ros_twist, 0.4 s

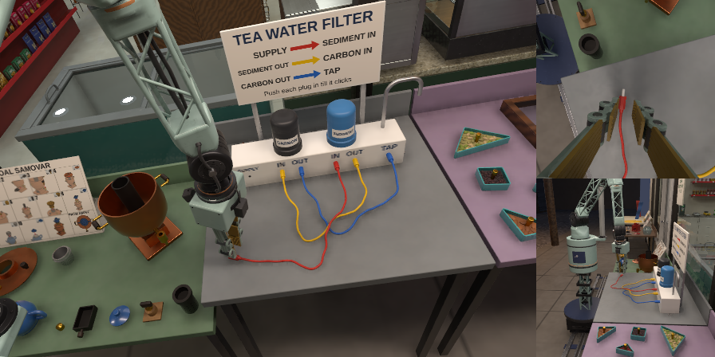R 406 439 58, -9 5 -100, 39 92 1, 28. Camera 597 -95 832, -8 70 -71, 99 -5 -15

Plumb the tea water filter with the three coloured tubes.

twist: {linear: {x: -0.003, y: -0.002, z: -0.001}, angular: {x: 0.00, y: 0.01, z: 0.01}}
gripper: {position: 0.028}
